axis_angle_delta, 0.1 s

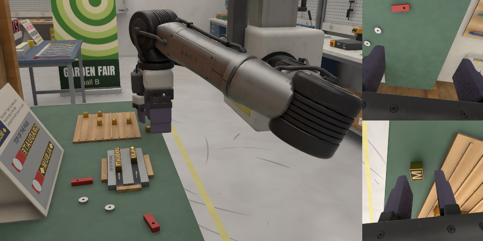R 337 -371 63, -1 0 -100, 89 45 -1, 33. L 380 330 310, 0 0 -100, 0 100 0, 94. Base. Camera 464 1016 551, -18 -92 -34, -98 19 0

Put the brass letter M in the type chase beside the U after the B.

right position: -0.3 -1.7 -0.5; rotation: -0.03 -0.05 -1.00 5.9
left position: 0.0 0.0 0.0
base: 0.0 0.0 0.0
